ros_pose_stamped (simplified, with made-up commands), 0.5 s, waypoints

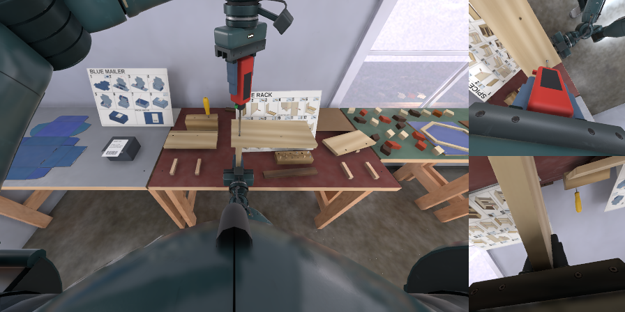R 530 -14 910, 100 1 0, -1 100 2, 16. L 506 -16 1223, 1 0 -100, -70 71 -1, 42. Base. Head 0 49. Camera 108 0 1404, 66 0 -75, 0 -100 0
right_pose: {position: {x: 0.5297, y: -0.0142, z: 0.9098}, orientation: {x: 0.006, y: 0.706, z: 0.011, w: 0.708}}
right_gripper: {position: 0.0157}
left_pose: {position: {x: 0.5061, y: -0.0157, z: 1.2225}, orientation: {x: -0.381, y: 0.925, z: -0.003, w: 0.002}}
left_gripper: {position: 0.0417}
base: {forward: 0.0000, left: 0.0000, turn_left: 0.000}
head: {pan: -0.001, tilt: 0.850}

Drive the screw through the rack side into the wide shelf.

right_pose: {position: {x: 0.5299, y: -0.0131, z: 0.9128}, orientation: {x: 0.002, y: 0.705, z: 0.008, w: 0.709}}
right_gripper: {position: 0.0004}
left_pose: {position: {x: 0.5058, y: -0.0156, z: 1.2099}, orientation: {x: -0.382, y: 0.924, z: 0.001, w: 0.000}}
left_gripper: {position: 0.0317}
base: {forward: 0.0002, left: 0.0000, turn_left: 0.000}
head: {pan: -0.001, tilt: 0.849}
